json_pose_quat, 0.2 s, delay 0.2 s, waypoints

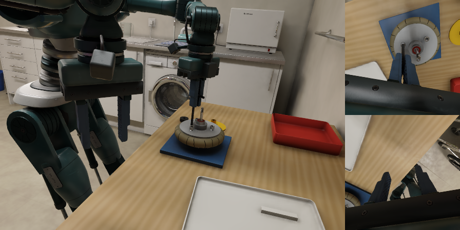R 307 -410 182, 0 0 -100, -77 -64 1, 49. L 430 -107 154, 0 -1 -100, 62 78 -1, 5. Base. Camera 463 -737 371, -14 91 -38, 98 17 6
{"right": {"position": [0.307, -0.410, 0.182], "rotation": [0.002, 0.904, -0.427, -0.001], "gripper": 0.049}, "left": {"position": [0.430, -0.107, 0.154], "rotation": [0.000, -0.329, -0.944, 0.006], "gripper": 0.005}, "base": [0.000, 0.000, 0.000]}

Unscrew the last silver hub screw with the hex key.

{"right": {"position": [0.307, -0.411, 0.182]}, "left": {"position": [0.427, -0.108, 0.154], "rotation": [0.000, -0.721, -0.693, 0.003], "gripper": 0.000}}
